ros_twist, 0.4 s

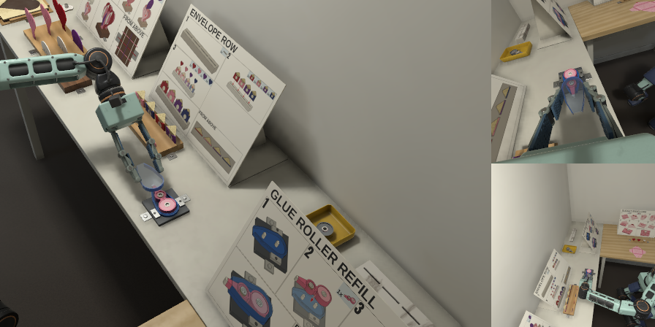R 557 -96 65, -20 -76 -61, -97 25 0, 48. Camera -45 -850 1055, 56 42 -71, 64 -76 5

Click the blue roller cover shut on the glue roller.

twist: {linear: {x: -0.002, y: -0.014, z: 0.000}, angular: {x: 0.00, y: 0.00, z: 0.00}}
gripper: {position: 0.039}
